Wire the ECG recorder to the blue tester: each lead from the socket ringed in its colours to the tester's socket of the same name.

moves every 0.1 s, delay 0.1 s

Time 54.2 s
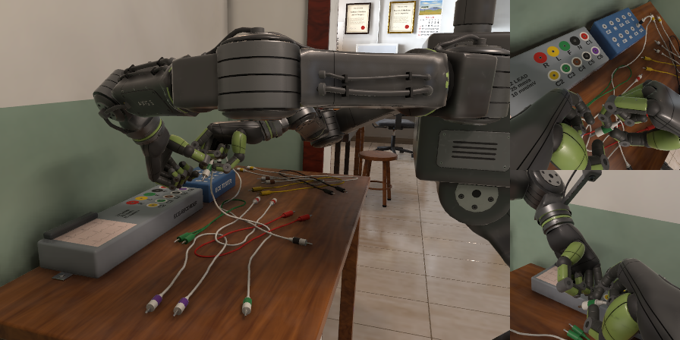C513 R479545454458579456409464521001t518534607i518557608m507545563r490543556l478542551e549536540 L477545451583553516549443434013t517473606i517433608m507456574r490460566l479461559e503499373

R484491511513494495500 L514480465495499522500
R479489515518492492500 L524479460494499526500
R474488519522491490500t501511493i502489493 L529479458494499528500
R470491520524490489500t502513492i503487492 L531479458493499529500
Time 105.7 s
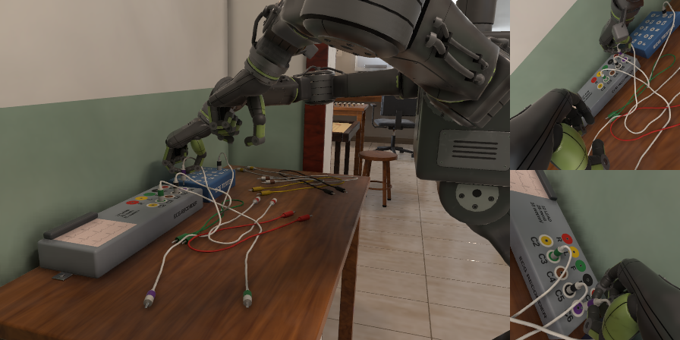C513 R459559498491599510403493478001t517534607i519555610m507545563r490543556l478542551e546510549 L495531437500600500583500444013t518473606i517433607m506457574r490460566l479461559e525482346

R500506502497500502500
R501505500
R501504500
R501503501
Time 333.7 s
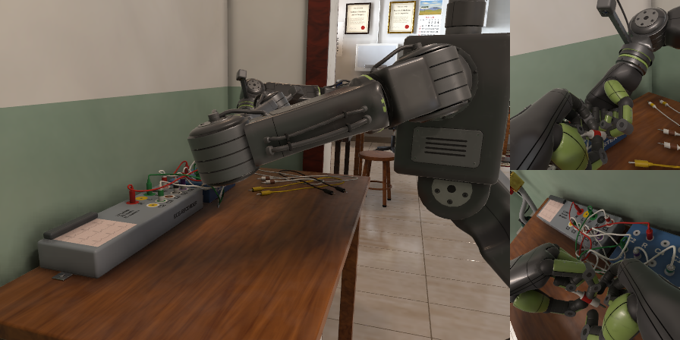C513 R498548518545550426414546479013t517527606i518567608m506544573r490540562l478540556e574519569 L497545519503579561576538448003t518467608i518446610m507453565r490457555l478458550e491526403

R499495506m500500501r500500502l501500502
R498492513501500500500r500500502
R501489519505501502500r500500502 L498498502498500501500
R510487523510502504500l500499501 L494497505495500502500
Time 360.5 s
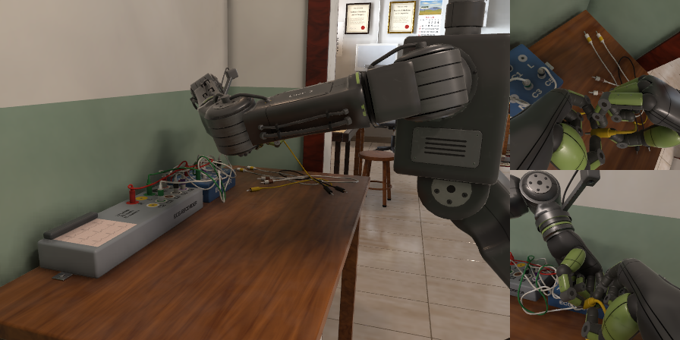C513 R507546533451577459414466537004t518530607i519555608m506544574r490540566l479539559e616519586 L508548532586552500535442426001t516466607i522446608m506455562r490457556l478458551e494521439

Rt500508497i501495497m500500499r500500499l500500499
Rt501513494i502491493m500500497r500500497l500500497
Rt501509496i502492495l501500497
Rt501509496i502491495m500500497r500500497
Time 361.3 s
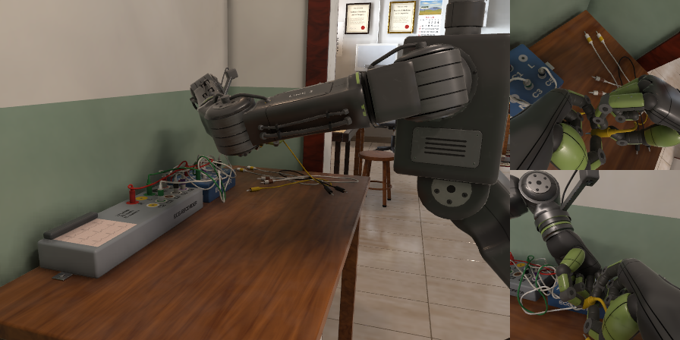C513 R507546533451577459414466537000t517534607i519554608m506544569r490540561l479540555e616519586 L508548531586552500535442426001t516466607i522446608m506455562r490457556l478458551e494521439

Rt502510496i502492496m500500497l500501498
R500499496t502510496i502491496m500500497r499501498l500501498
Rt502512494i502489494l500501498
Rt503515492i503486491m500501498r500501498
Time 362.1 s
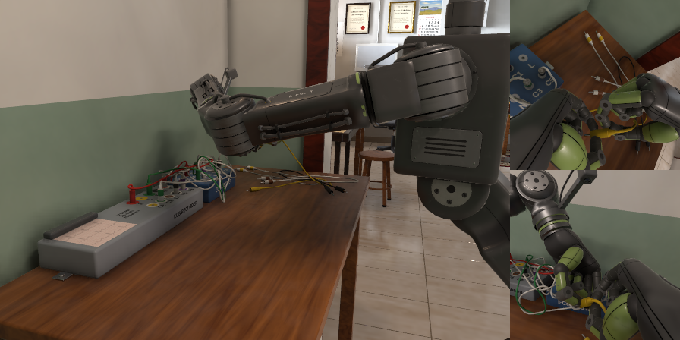C513 R506547534451577459414466538000t517539606i520549607m506545563r490542557l478542551e616520586 L508548531586552500535442426002t516467607i519446609m506455562r490457556l478458551e494521439

hold
Rt503519488
hold
R500499499500500500500
Ri504482486
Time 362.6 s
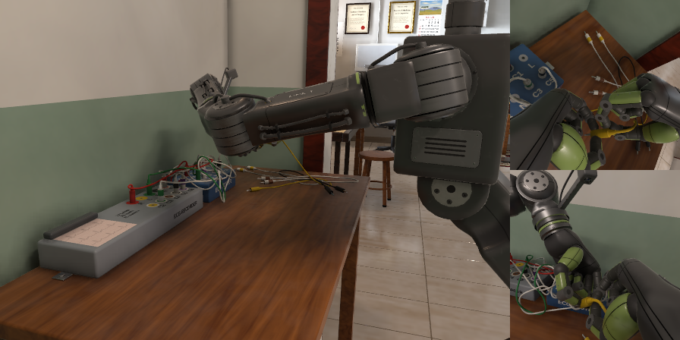C513 R506547534451577459414466538000t517539606i520549607m506545563r490543556l478542551e616519586 L508548531586552500535442426002t516467607i519446609m506455562r490457556l478458551e494521439

Rt504519487
hold
Ri504482485
R500499499
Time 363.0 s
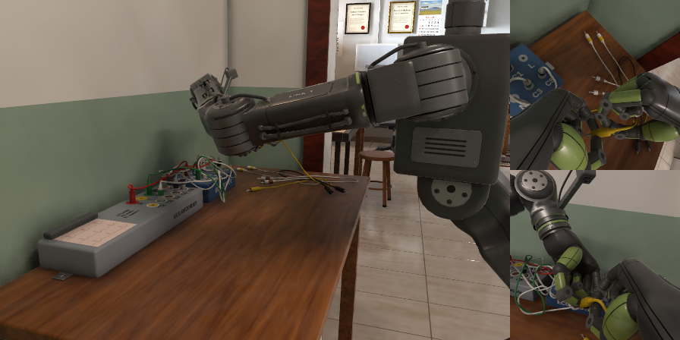C513 R506547534451577459414466538000t517539606i520549607m506545563r490543556l478542551e616519586 L508548531586552500535442426002t517467607i519446609m506455562r490457556l478458551e494521439

hold
hold
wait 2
Rt503515490i503488489m500500501r499500501l500500501
Rt501501497i500504497m500498504r500497503l501498503
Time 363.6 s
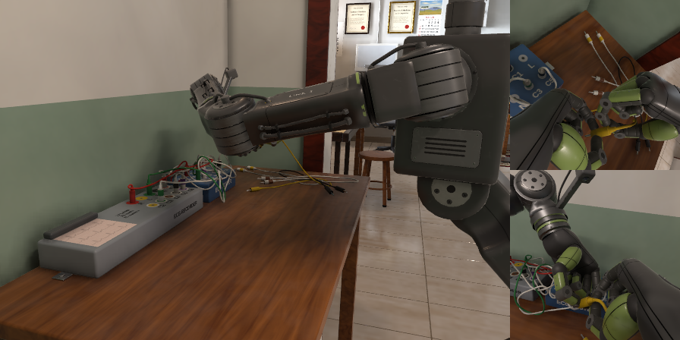C513 R506547535451577459414466538000t517539606i520549607m506545563r490543556l478542551e616519586 L508548531586552500535442426002t517467607i519446609m506455562r490457556l478458551e494521439

Rt500487501i497520501m500498507r500496506l501497505
Rt500484502i498518501m500499506r500499505l500499504
Rt500483503i497518502m500500504r500500504l500499503
Rt500489501m500501505r500500502
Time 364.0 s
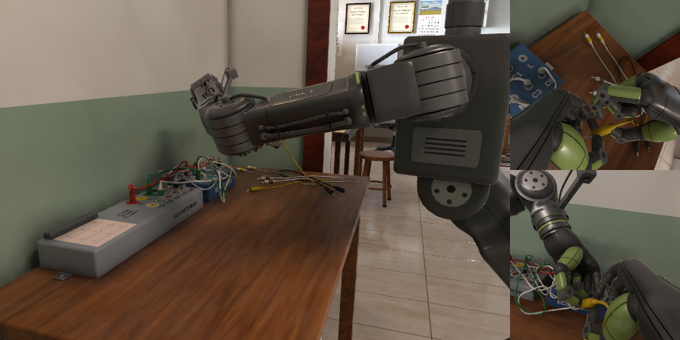C513 R506547534451577459414466538012t517527607i518566607m506543570r490540562l478539556e616519586 L508548532586552500535442426002t519467607i519446609m506455562r490457556l478458551e494521439

Rt500496499r500499503l500500502
Rr500500502
Rr500500502l501500502
R501499498l501500502
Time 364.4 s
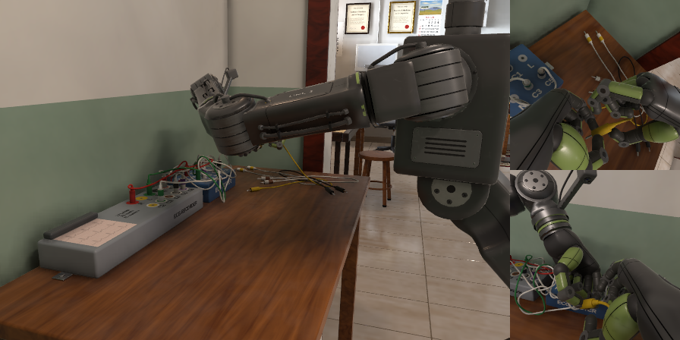C513 R506547535451577459414466538022t517521606i517572608m506544574r490540565l478539558e616519586 L508548532586552500535442426002t519467607i519446609m506455562r490457556l478458551e494521439

R501498497r500500501
R502497495
R503494495
R504493497 Li502511493
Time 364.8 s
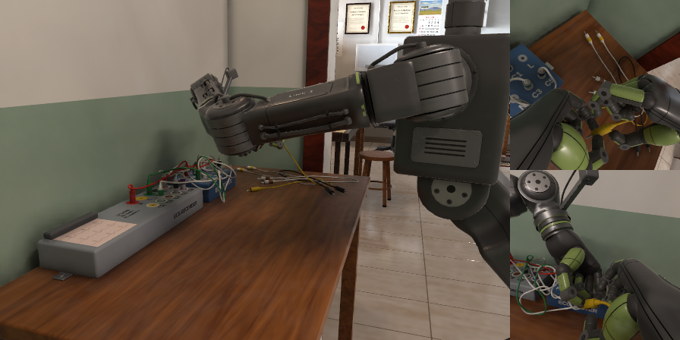C513 R507546533451577459414466538022t517521606i517572608m506544574r490540566l479539560e616519586 L508548532586552500535442426002t519467607i519446609m506455562r490457556l478458551e494521439

R506490498501500501500
R508488496501501502500
R509487493501502502500
R508488491501502502500
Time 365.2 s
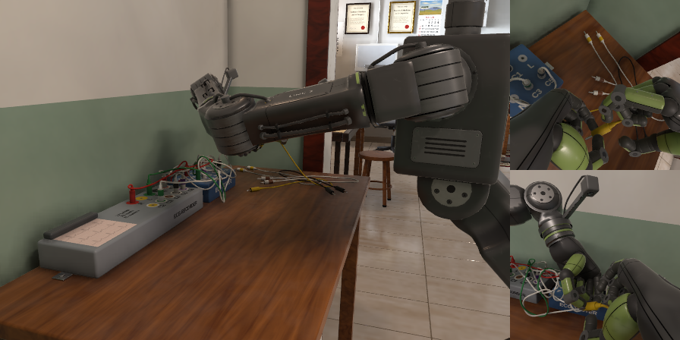C513 R509542533450576460415464538022t517521606i517572608m506544574r490540566l479539560e618518586 L508548532586552500535442426002t520467607i519446609m506455562r490457556l478458551e494521439

R506491492501502502500
R504494494501501501500
R503496496
R501498498
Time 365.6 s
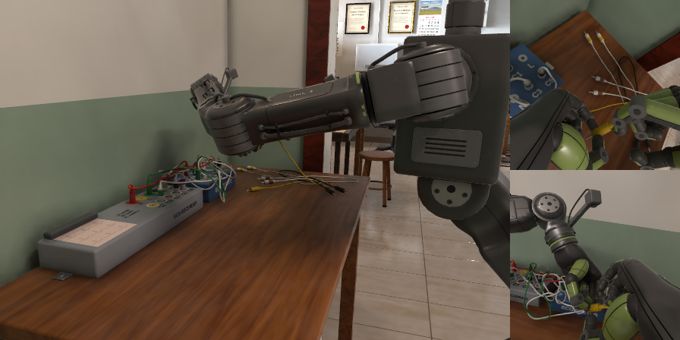C513 R512539530447576462417462540022t517521606i517572608m506544574r490540566l479539560e618519586 L508548531586552500535442426002t520467607i519446609m506455562r490457556l478458551e494521439

hold
hold
R498503501499499500500t500502500i500497500 Lt499494496i502510493
R495506505497497500500t501505500i501495500
R492510508495495499500i501495500
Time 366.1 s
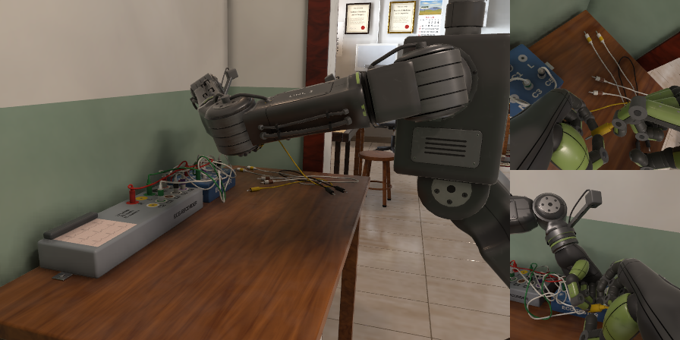C513 R511539530447576461416462539022t517521606i517572608m506544574r490540566l479539560e618519586 L508548532586552500535442426002t520467607i520446609m506455562r490457556l478458551e494521439

R491512509494494499500i500496500
R491510505495495500500t500502500
R493508500497497500500t500502500
R496506496t499500500i500499500
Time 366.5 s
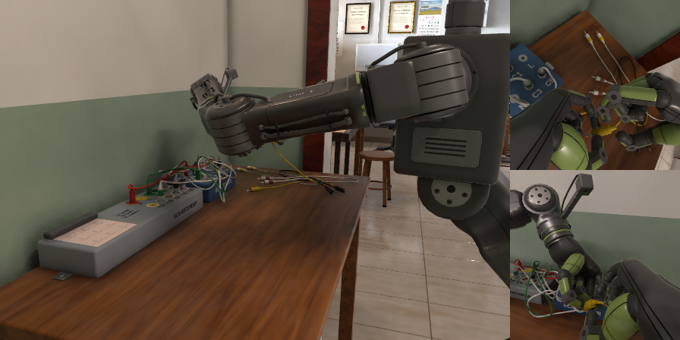C513 R508544534451573452413466536014t518526606i517566608m506543573r490540566l479539560e619519586 L508548532586552500535442427001t519467607i523446608m506455562r490457556l478458551e494521439

R497504496t500502499i501495498m500500501r500500499l500500499
R498502496t500501500i500499500m500500501r500501500l500499500
Rt500503499i500497499m500500499r500500499l500500499
Rt500500501i499502501m500500501r500500501l500500501
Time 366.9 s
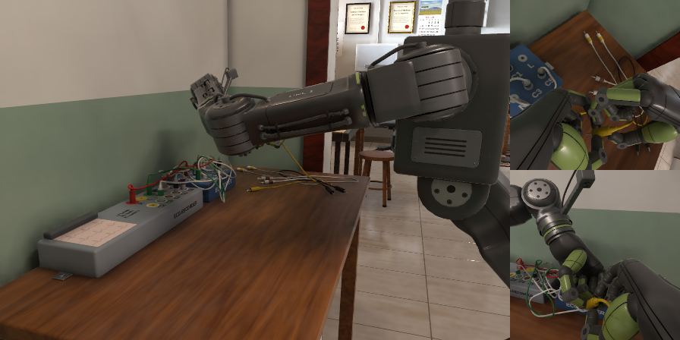C513 R506546533452572450413466535010t517528606i518563607m506543574r490540565l479539559e617520586 L508548532586552500535442426001t518466607i523446608m506455562r490457556l478458551e494521439

hold
Rm500500501
Ri500501500 Lt502494496i498511493
hold
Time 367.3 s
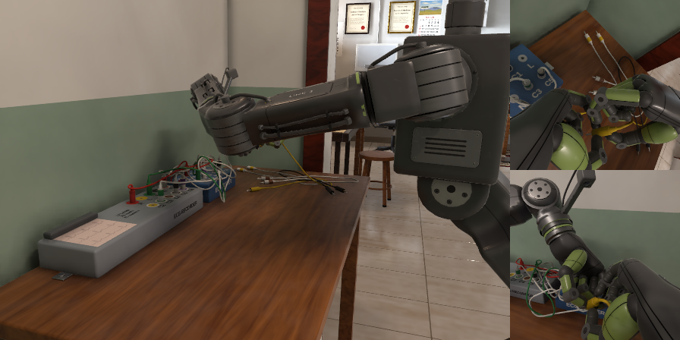C513 R506546532452572450413466535011t517528607i517565608m506543575r490540566l479539560e617520586 L508548532586552500535442426001t518466607i523446608m506455562r490457556l478458551e494521439

hold
Rl500500499 Li502510494
hold
hold
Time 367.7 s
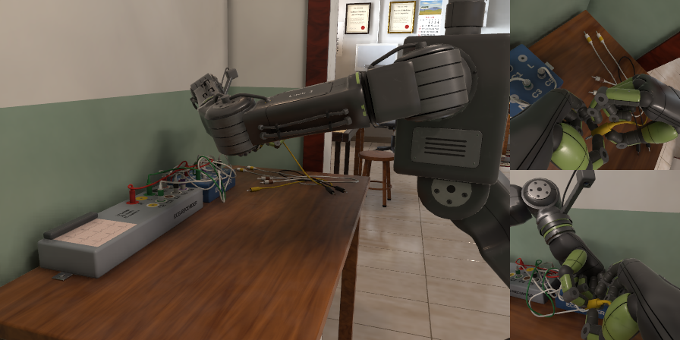C513 R506546533452572450413466535011t517528607i518566608m506543574r490540566l478539560e617520586 L508548532586552500535442426001t520467607i519446608m506455562r490457556l478458551e494521439

hold
Rm500501500
hold
hold
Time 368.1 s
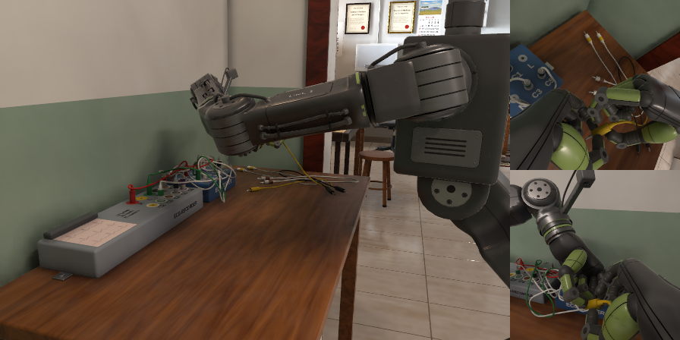C513 R506546533452572450413466535011t517528607i518566608m506544574r490540566l478539559e617520586 L508548532586552500535442426001t520467607i519446608m506455562r490457556l478458551e494521439

hold
hold
hold
Lt499494497
Rm500499500
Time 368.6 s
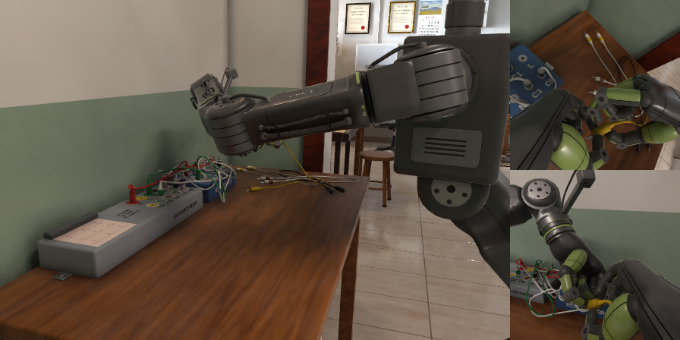C513 R506546532452572450413466535012t517528607i517566608m506544574r490540566l478539559e617520586 L508548532586552500535442426001t520467607i519446608m506455562r490457556l478458551e494521439

hold
hold
hold
hold
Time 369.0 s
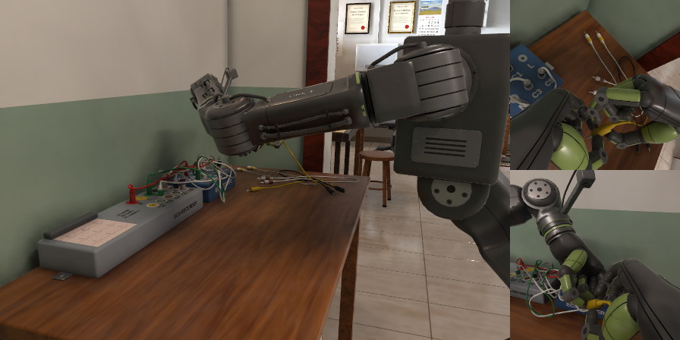C513 R506546532452572450413466535011t517528607i517566608m506543574r490540566l478539559e617520586 L508548532586552500535442426001t519467607i519446608m506455562r490457556l478458551e494521439

hold
hold
Rm499501499
hold
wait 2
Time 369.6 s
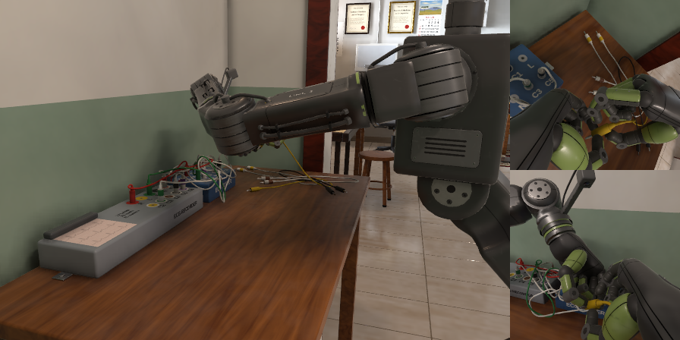C513 R506546532452572450413466535012t517528607i518566608m506544574r490540566l478539559e617520586 L508548532586552500535442426002t519467607i519446608m506455562r490457556l478458551e494521439

Rm500500501
hold
hold
Rm501500500 Lt499494496
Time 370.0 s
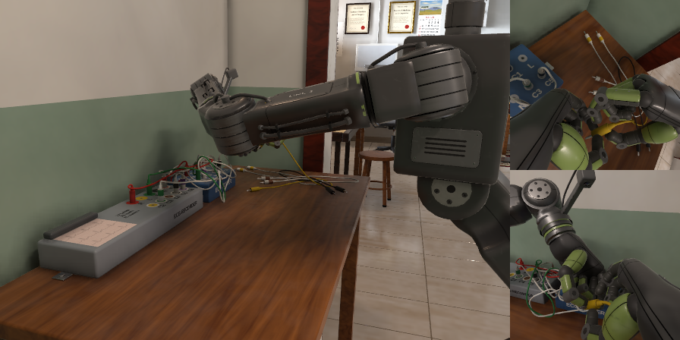C513 R506546532452572450413466535012t517528607i518566608m505544574r490540566l478539559e617520586 L508548532586552500535442426002t519467607i519446608m506455562r490457556l478458551e494521439

hold
hold
Rm500500501
hold
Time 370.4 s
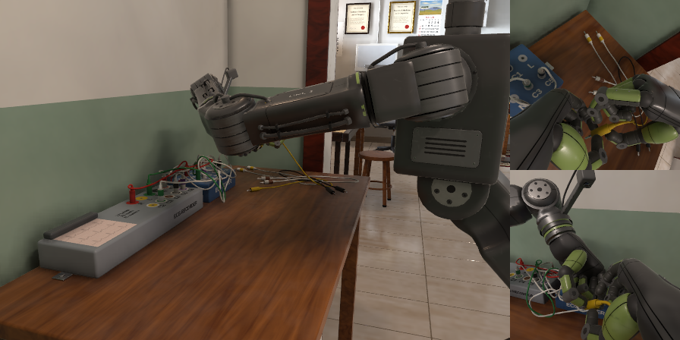C513 R506546532452572450413466535012t517528607i518566608m506544574r490540566l478539559e617520586 L508548532586552500535442426001t518467607i519446608m506455562r490457556l478458551e494521439

hold
hold
hold
hold
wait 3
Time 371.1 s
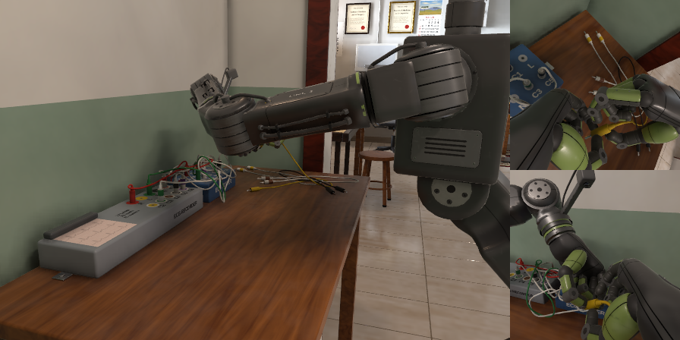C513 R506546533452572450413466535012t517528607i518566608m506544575r490540566l478539559e617520586 L508548532586552500535442426001t518467607i519446608m506455562r490457556l478458551e494521439

hold
Rm500500499
hold
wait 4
Rm500500501
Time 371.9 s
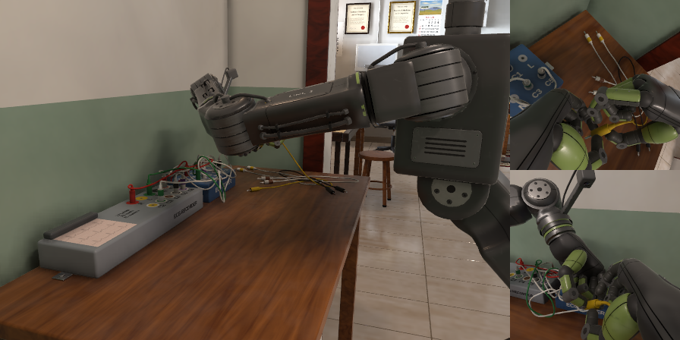C513 R506546532452572450413466535012t517528607i518566608m506544574r490540566l478539559e617520586 L508548532586552500535442426001t518467607i519446608m506455562r490457556l478458551e494521439

hold
hold
hold
hold
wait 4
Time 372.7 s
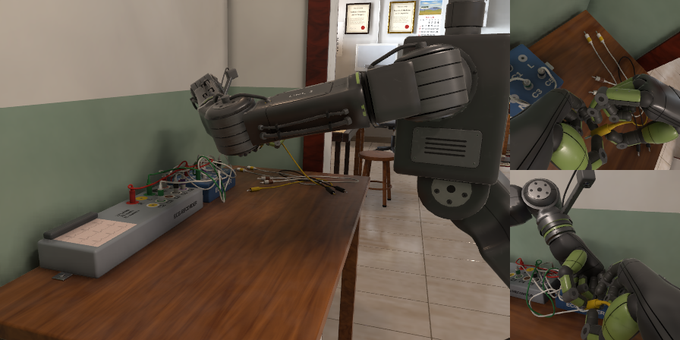C513 R506546532452572450413466535012t517528607i518566608m506543574r490540566l478539559e617520586 L508548532586552500535442426001t518467607i519446608m506455562r490457556l478458551e494521439

hold
Lt498495496i502511493
hold
hold
hold
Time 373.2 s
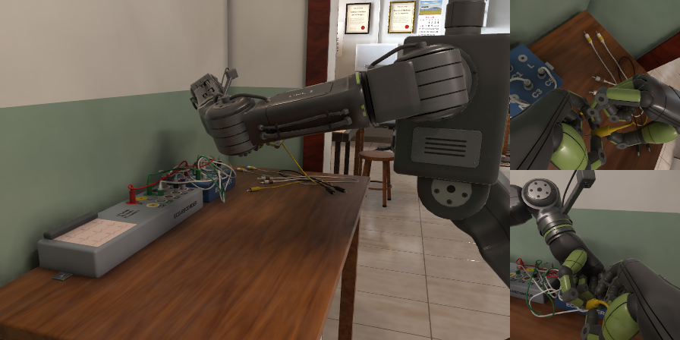C513 R506546532452572450413466535012t517528607i518566608m506543575r490540566l478539559e617520586 L508548532586552500535442426001t516466607i521446609m506455562r490457556l478458551e494521439

hold
hold
Lt502495496
hold
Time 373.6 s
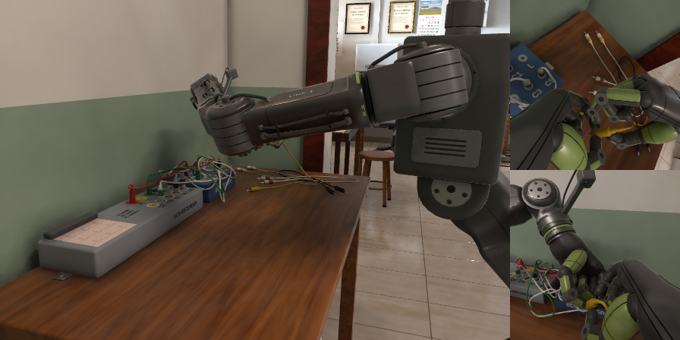C513 R506546532452572450413466535012t517528607i518566608m506543575r490540566l478539559e617520586 L508548532586552500535442426001t516466606i521446609m506455562r490457556l478458551e494521439

hold
R501498498
R501497497t500504500i500496500
R500497497t500505500i500495500
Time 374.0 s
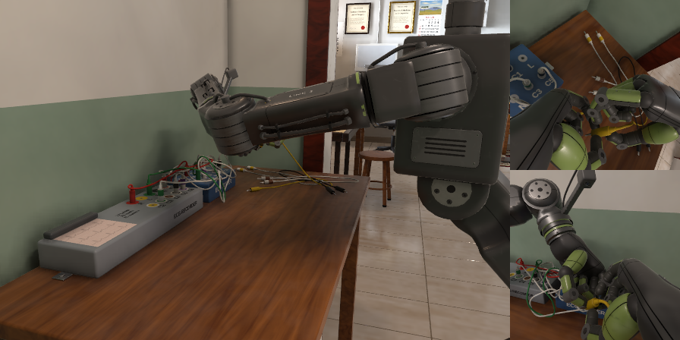C513 R506546532452572450413466535011t517528607i518566608m506543575r490540566l478539559e617520586 L508548532586552500535442426001t517466606i521446609m506455562r490457556l478458551e494521439

Ri500495500
Rt500498500i500495500
Ri501495500
Ri501495500
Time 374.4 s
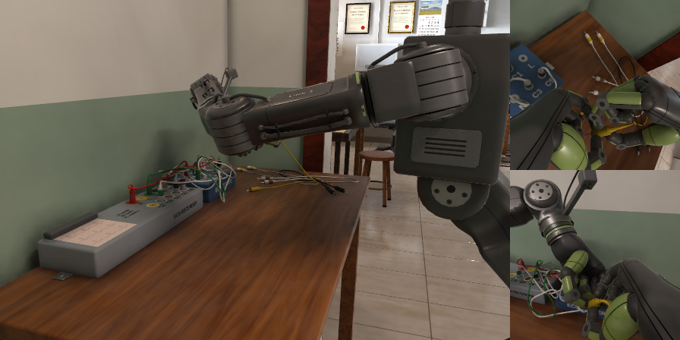C513 R506546532452572450413466535006t517530607i518560608m506543575r490540566l478539559e617520586 L508548532586552500535442426001t517466606i521446609m506455562r490457556l478458551e494521439

Ri501495500
Ri500495500
Rt500501499
Rt501507497i501495496m500500498r500500499
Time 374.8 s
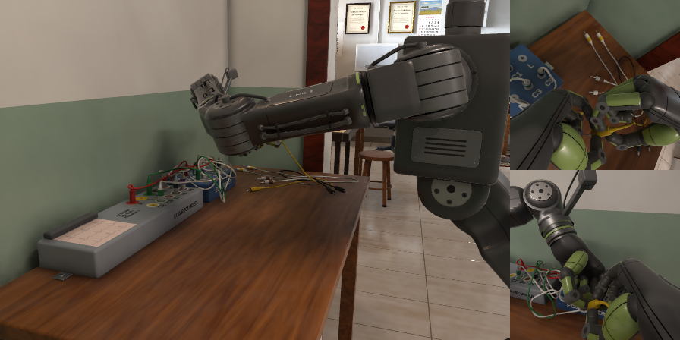C513 R506546532452572450413466535005t517529607i519554609m506543575r490540566l478539559e617520586 L508548532586552500535442426001t517466606i521446609m506455562r490457556l478458551e494521439

Rt502515493i503489491m500500497r500500497l501500498
R501499498t502520490i504483487m500500497
Rt502516491i504483487m500500497r500500497l501501497 Lt502495497
Rt501511494i503486490m500500497r500500497
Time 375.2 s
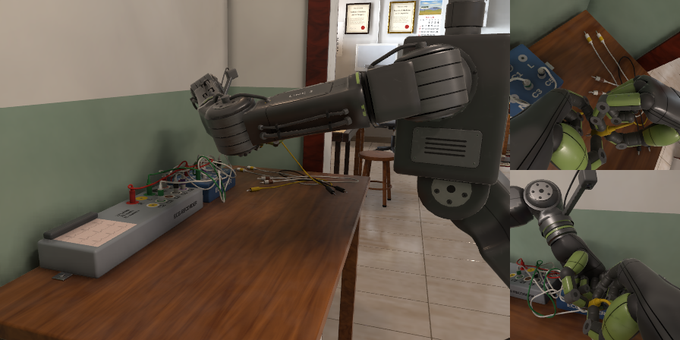C513 R506546532452572450413466535001t517533606i519555609m506544572r490540564l479539557e617520586 L508548532586552500535442426001t517466606i521446609m506455562r490457556l478458551e494521439

Rt501506497i503489493m500500497r500500497l501500498
Rt501505497i502490493m500500497r500500497l500500498
Rm500500497r500500497l500500498
Rm500500497l500500498
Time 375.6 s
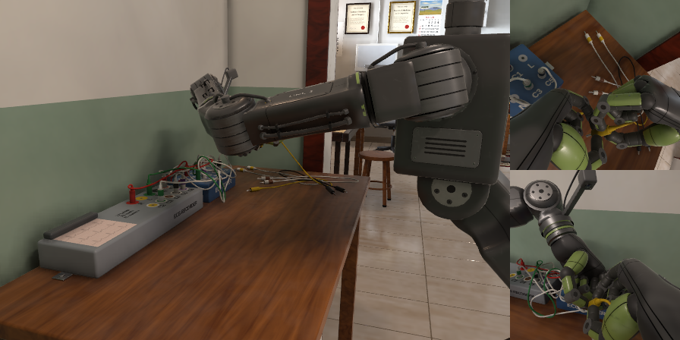C513 R506546532452572450413466535001t518533606i518556609m507544568r490540560l479540555e617520586 L508548531586552500535442426001t518466606i521446609m506455562r490457556l478458551e494521439

R500500498m500500497r500501497l500501498
hold
Rt501509495i503487493m500501498l500501498
Rt501512494i503486492m500501498r499501499
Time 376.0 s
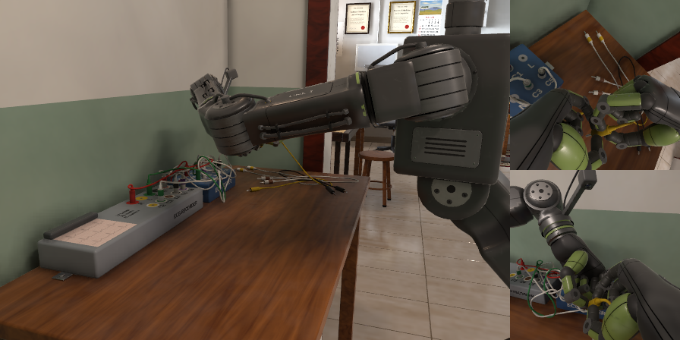C513 R506546532452572450413466535001t518533606i519556609m507544564r491541557l479541552e617520586 L508548531586552500535442426001t518466606i521446609m506455562r490457556l478458551e494521439

Rt501514492i503484490l500501499
Rt502517491i504481488r499502499 Lt502495498
Rt502519489i504479486 Lt501498499i500504498
Rt502520488i504479485 Lt500501500i500499500
